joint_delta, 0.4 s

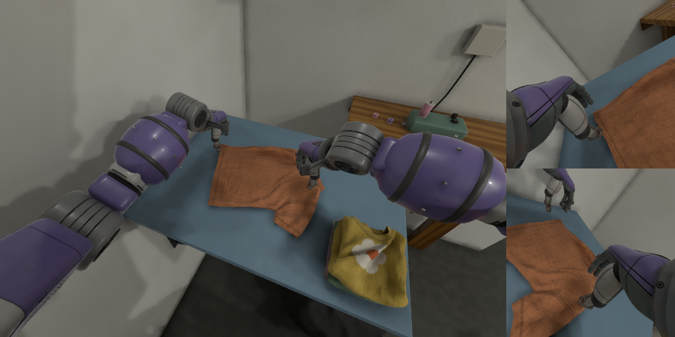R joints 86 38 -80 104 37 -63 52, 545 -73 103, 5 -2 -100, 94 33 4, 52, tips 15 13 124, 21 80 125, 4 80 125, -12 81 122. L joints 65 22 -31 72 25 -60 19, 673 184 83, 11 -3 -99, -99 7 -12, 52, tips 15 -13 124, 21 -80 125, 4 -81 125, -13 -81 121. Torso joints 460. Base. Head 8 48. Camera 152 11 545, 66 9 -74, 14 -99 0

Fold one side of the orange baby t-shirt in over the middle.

R475496495562436418641499t500500500i500501500m500500500r500499500 L433554518652532435518500t500501499i500500500m500500500r500500500 B500500500
